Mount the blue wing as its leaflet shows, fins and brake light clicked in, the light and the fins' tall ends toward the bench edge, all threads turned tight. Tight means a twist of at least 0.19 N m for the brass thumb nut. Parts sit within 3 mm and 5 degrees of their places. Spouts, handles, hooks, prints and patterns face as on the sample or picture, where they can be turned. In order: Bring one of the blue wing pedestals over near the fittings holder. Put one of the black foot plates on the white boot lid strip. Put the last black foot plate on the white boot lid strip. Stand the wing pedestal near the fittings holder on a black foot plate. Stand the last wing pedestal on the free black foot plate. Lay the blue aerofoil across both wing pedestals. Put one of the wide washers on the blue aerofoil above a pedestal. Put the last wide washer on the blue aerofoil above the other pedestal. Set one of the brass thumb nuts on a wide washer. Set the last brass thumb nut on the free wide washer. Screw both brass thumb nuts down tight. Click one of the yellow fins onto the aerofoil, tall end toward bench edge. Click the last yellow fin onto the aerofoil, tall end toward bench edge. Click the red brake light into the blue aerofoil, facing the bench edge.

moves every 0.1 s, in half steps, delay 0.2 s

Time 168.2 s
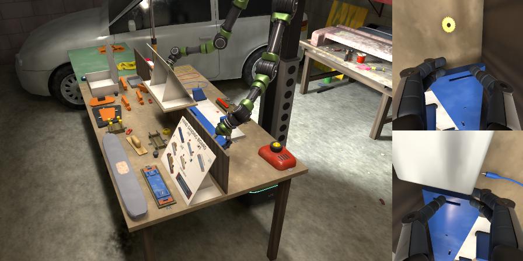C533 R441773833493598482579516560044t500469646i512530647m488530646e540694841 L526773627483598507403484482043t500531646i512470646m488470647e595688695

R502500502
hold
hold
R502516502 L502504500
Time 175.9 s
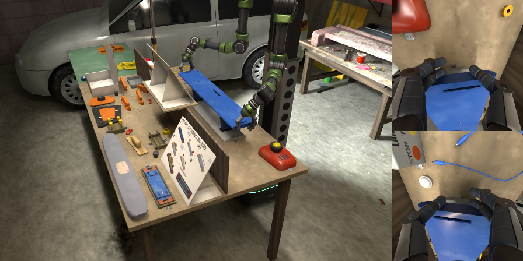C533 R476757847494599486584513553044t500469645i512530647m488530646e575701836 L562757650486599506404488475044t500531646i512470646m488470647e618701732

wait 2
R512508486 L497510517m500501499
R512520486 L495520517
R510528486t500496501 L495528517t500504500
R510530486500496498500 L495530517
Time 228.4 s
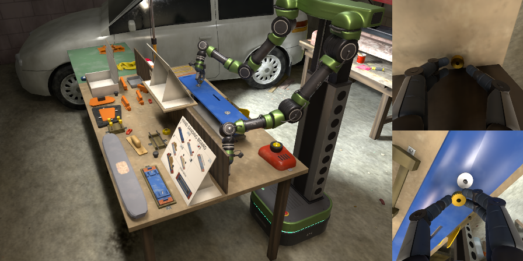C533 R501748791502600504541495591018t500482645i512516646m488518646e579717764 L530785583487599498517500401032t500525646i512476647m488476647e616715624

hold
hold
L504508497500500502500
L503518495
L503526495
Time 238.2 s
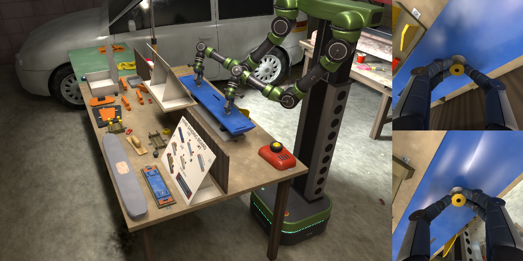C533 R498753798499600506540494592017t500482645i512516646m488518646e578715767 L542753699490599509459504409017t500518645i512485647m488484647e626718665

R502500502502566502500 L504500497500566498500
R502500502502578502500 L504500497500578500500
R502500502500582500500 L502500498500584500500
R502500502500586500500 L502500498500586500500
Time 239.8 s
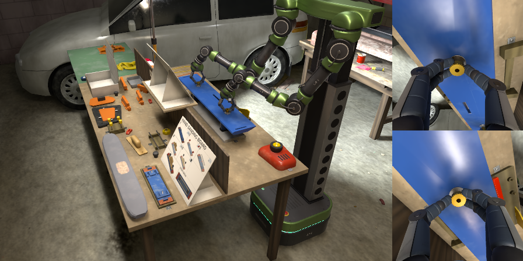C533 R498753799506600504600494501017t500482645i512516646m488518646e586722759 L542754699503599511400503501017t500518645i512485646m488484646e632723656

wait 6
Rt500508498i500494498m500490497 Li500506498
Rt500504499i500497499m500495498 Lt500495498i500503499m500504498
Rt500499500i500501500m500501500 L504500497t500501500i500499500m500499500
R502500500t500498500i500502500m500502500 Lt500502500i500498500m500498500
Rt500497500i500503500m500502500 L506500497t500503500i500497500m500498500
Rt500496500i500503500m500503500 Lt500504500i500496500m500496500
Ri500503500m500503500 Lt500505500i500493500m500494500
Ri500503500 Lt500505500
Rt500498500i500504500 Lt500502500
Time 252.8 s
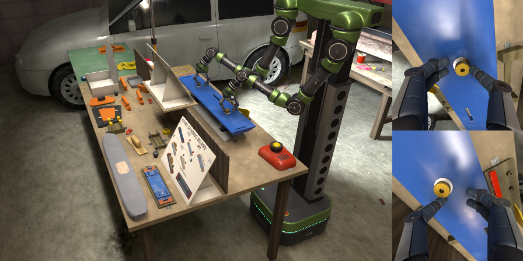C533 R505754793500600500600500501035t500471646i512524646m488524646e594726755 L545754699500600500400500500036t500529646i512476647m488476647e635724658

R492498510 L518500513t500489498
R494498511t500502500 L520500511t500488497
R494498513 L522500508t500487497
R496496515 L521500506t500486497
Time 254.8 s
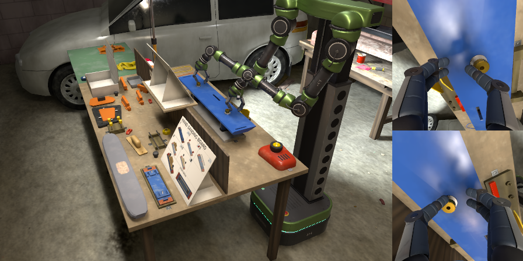C533 R504754803500600500600500501031t500475646i512524646m488524646e592724759 L554754700500600501400500501029t500523645i512476647m488476647e641726656

R515498491t500501499 L495502483t500508502
R514498489t500499500 L491502485
R514500489t500497500 L489500486
R514500487t500495501 L489500486t500507501
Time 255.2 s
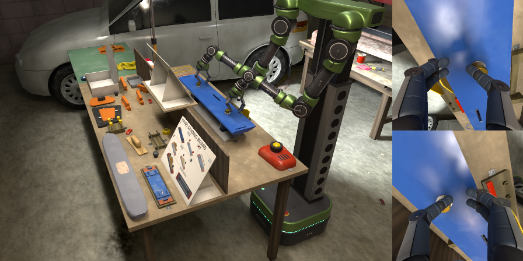C533 R506754802500600500600500501024t500483644i512524646m488524646e593725758 L554754697500600501400500500031t500525646i512476647m488476647e642727654

R514500485t500494501 L488500488t500507501
R511500484t500494501 L486500492
R509500482t500494502 L487500494
R507500483t500493502 L485498496t500504500
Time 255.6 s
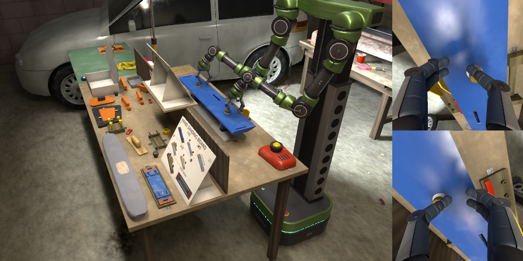C533 R508754801500600500600500501026t500480644i512524646m488524646e595726757 L552754694500600500400500500033t500527646i512476647m488476647e641726654

R505500481t500493502 L485498496t500503500
R503500481t500493502 L486498498t500501500
R501500480t500492502 L488498502
R497500480 L489500504t500499500
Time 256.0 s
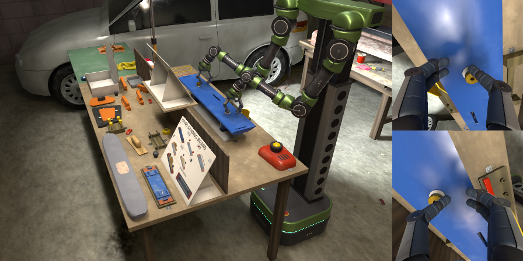C533 R509754799500600500600500501028t500478645i512524646m488524646e596726756 L550754694500600500400500500036t500529646i512476647m488476647e639726654

R495500481t500491502 L489498506t500498500
R493502483 L489498508
R493502485t500491501 L490498510t500499500
R490500488t500491501 L492498514t500499500
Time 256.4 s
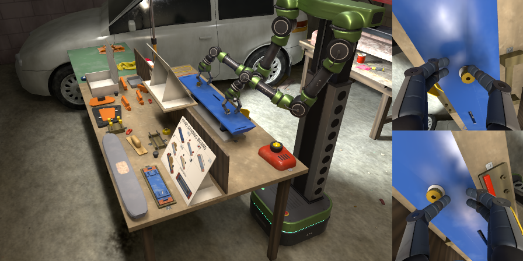C533 R509754796500600500600500501029t500477645i512524646m488524646e597727755 L548754694500600500400500500034t500528646i512476647m488476647e638725655

R488500490t500490501 L495498515t500499499
R486500492t500491502 L497498517t500498499
R487500494t500491502 L497500519
R487500496t500491502 L499498520
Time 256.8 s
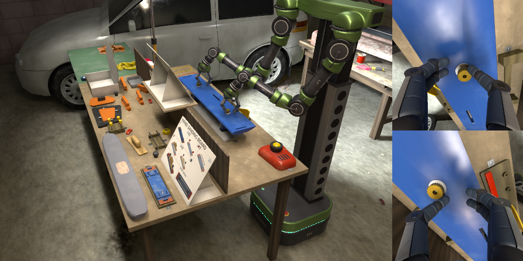C533 R508754794500600500600500501031t500476645i512524646m488524646e596727754 L546754695500600500400500500034t500527646i512476647m488476647e636724656

R493498497 L503498520t500496499
Rt500499500 L509498519t500495499
Rt500502499 L513498516t500494499
R504496497t500504499 L513498516t500493499
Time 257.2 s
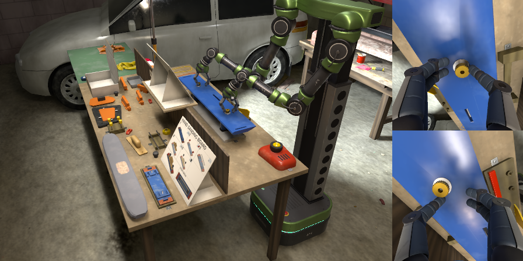C533 R505754793500600500600500501039t500467647i512524646m488524646e595726754 L545754698500600500400500500035t500528646i512476647m488476647e635724657

Rt500505499 L515500516t500491498
Rt500505499 L517500515t500489498
Rt500504499 L520500513t500488498
L522500508t500487497
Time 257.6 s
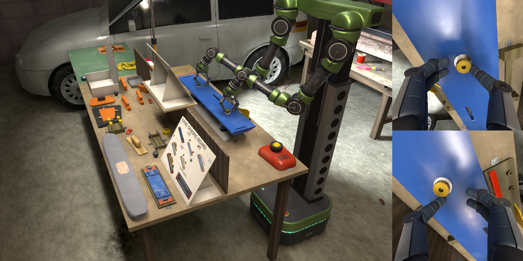C533 R505754793500600500600500501036t500470646i512524646m488524646e595726754 L545754700499600501400499500037t500530646i512476647m488476647e635723658

Rt500503500 L523500504t500487497
L525500502t500486497
Rt500503500 L524500498t500486497
L525500492t500486497
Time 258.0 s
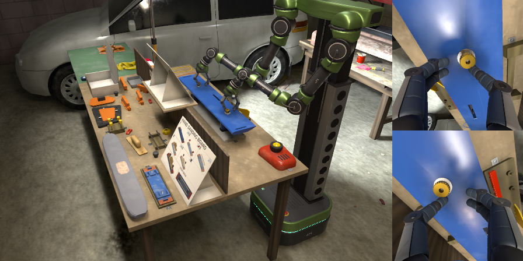C533 R505754793500600500600500501033t500474645i512524646m488524646e595726754 L547754703499600501400499501036t500529646i512476647m488476647e636724659

L522500488t500490497
L518500489t500498499
L517500491t500503500
Rt500499500 L515500491t500508502
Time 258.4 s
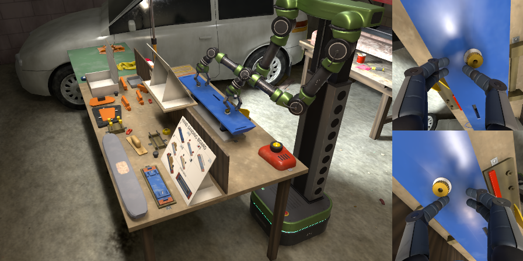C533 R506754793500600500600500501031t500476646i512524646m488524646e595726754 L550754703500600501400500501023t500516644i512476647m488476647e638725658

L512500490t500509502
L512500488t500509502
L509500484t500508502
L509500480t500508502
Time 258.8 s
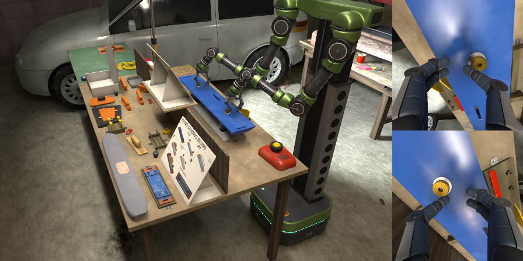C533 R505754793500600500600500501031t500476645i512524646m488524646e595726754 L552754702500600501400500500026t500520644i512476647m488476647e639725657

L504500479
L502502479t500507502
L499502480t500507502
L499502480t500508502
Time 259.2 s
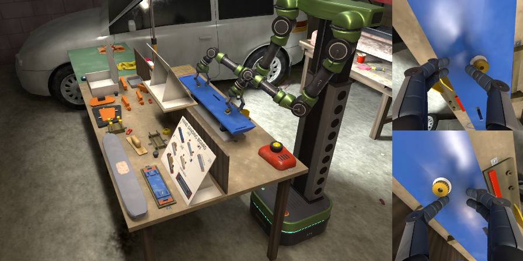C533 R505754793500600500600500501031t500475645i512524646m488524646e595726754 L554754700499600501400499501030t500523645i512476647m488476647e641726656

L497502482
L498500486t500508502
Lt500508501
hold
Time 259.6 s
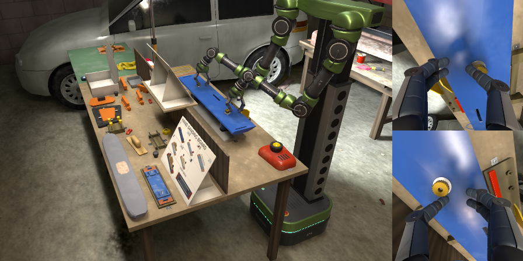C533 R505754793500600500600500501031t500475645i512524646m488524646e595726754 L554754697499600501400499500031t500524646i512476647m488476647e641727654

L500500498
hold
hold
R502486498500498500500 L503488495
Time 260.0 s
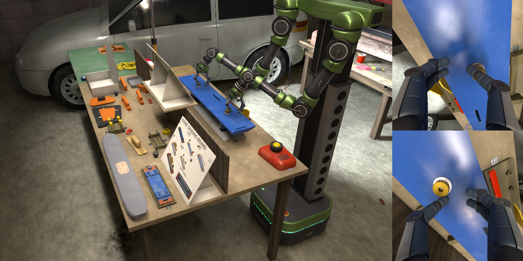C533 R505754793500600500600500501031t500475645i512524646m488524646e595726754 L553754696500600501400500500032t500526646i512476647m488476647e642727654

R501474496500494500500 L507476493
R500474498500484500500 L505474493502492502500
R498482500500476500500 L499480496500482502500t500502500
R498492502500472500500 L496490499500474500500t500496500
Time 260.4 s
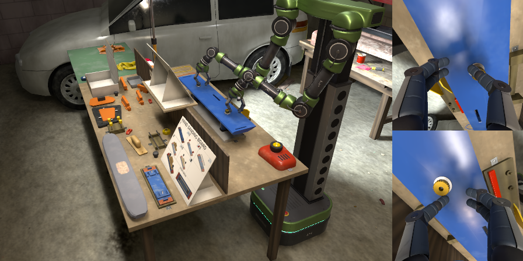C533 R505753793500600500600500502031t500475645i512524646m488524646e594726755 L554753695500600500400500500036t500529646i512476647m488476647e642727654

R497496505500470502500 L494496503500470500500t500494499
R497498505500470502500 L492498503500470500500
R497498505500468500500 L492500501500470500500
R497498505500468500500 L492500501500470500500
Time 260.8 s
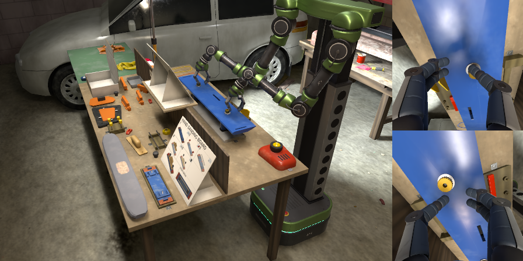C533 R504751793500600500599500516031t500475645i512524646m488524646e593725756 L553750695499600501401499488035t500528646i512476647m488476647e640726655

R497498505500468500500 L492500501500470500500
R495498505500468500500 L492498503500470500500
R496498503500468500500 L494500501500470500500
R494498503500468500500 L492498501500470500500
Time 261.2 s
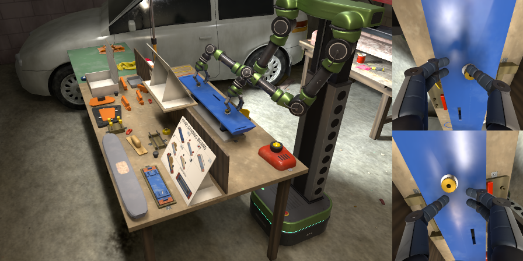C533 R503751794500600500594500533031t500475645i512524646m488524646e590724758 L551751696499600501404500472032t500526645i512476647m488476647e638725657

R497498505500470500500 L492500501500470500500
R497498505500470500500 L492500501500470500500
R497498505500468502500 L492500501500468500500
R495498505500468502500 L492498503500470500500
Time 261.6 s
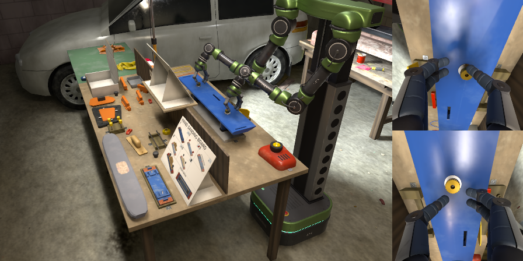C533 R502751795500600500587500549031t500475645i512524646m488524646e588722761 L550751696499600501410500456032t500526645i512476647m488476647e635723660

R494498503498468500500 L492498501498470500500
R496498503500468500500 L492498503498470500500
R496496503500468500500 L492500501500470500500
R497498505500468500500 L494500501500470500500
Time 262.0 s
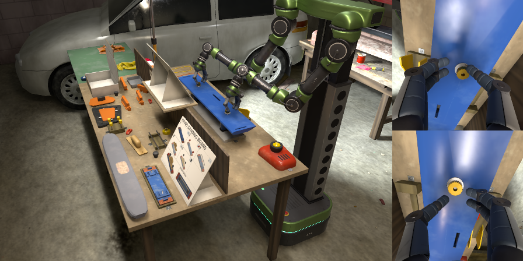C533 R501751796500600500577500564031t500475645i512524646m488524646e585721763 L548751697500600501419500442032t500526645i512476647m488476647e632721662

R497498505500470500500 L492498501500470500500
R497498505500470500500 L492500501500470500500
R497498505500468500500 L492500503500470500500
R497498505500468500500 L492500501500470500500
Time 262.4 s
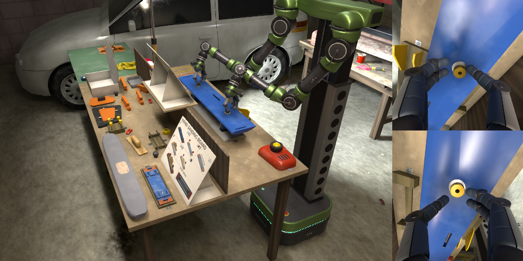C533 R500751796500600500566500575031t500475645i512524646m488524646e582719765 L546751697499600500428500430032t500526645i512476647m488476647e629719664

R495498505498468500500 L492498501500468500500
R496498503498468500500 L492498501500468500500
R496500503500470500500 L492498501500470500500
R498512502500478500500 L494500501500470500500
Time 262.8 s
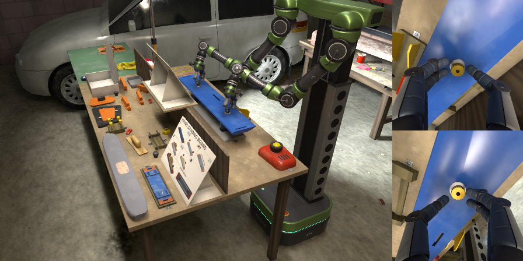C533 R499751797500600500550500586031t500475645i512524646m488524646e579716767 L545751698500600500443500418032t500526645i512476647m488476647e626717666

R500524500500486500500 L494502501500472500500
R500522500 L496514501500478500500
R502514500 L498524500
L500524500
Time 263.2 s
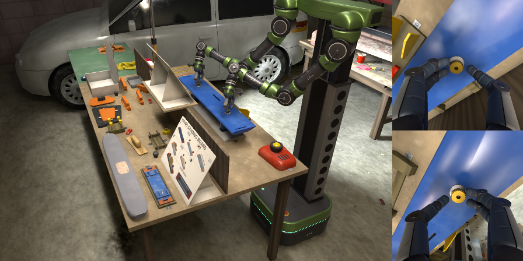C533 R498753798500600499538501593031t500475645i512524646m488524646e577714769 L543752698500600500457500410032t500526645i512476647m488476647e622714668

hold
hold
hold
hold
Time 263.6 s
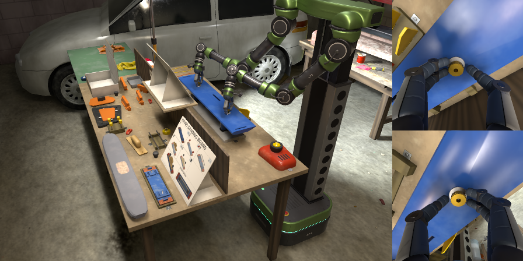C533 R498755798500600499537501593031t500475645i512524646m488524646e577714769 L542755698500600500462500407032t500526645i512476647m488476647e621714668

hold
hold
L504498497
hold
hold
L504498497
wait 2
L502496502
L501496504
hold
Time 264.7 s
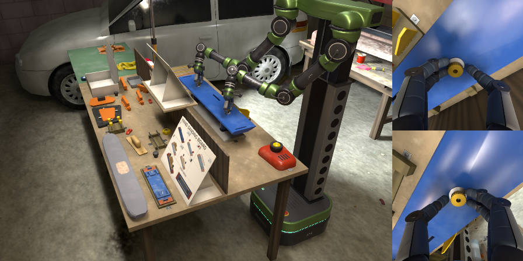C533 R498755798500600499537501593031t500475645i512524646m488524646e577714769 L543755698500600500462500407032t500526645i512476647m488476647e622714668

hold
hold
hold
Rt500505500i500495500m500495500 Lt500495500i500505500m500505500
hold
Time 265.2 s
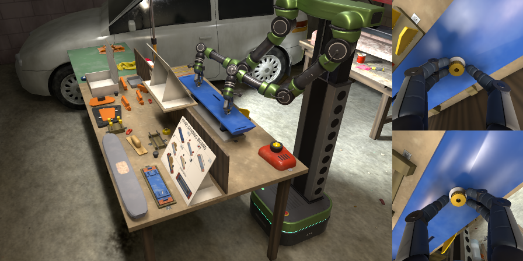C533 R498755798500600499537501593031t500475645i512524646m488524646e577714769 L542755699500600500462500407032t500526645i512476647m488476647e621713669

Rt500505500 Lt500495500i500505500m500505500
Rt500505500i500495500m500495500 Lt500495500i500505500m500505500
Rt500501500i500496500m500495500 Lt500495500i500505500m500505500
Ri500499500 Lt500500499i500502500m500502500
Rt500507498i500496499m500496499 Lt500488495i500509496m500509496
Rt500520492i500486495m500487495 Lt500476488i500518492m500518492
